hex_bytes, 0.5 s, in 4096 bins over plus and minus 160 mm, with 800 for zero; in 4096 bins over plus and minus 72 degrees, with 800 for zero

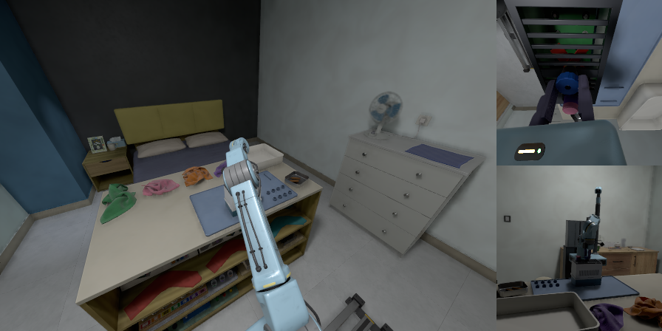R -44 537 769, 0 100 0, -67 0 74, 32. Base. Camera 729, 0 50 86, 100 0 0

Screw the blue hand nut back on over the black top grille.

7597998027FB7FDE87FB1800800800
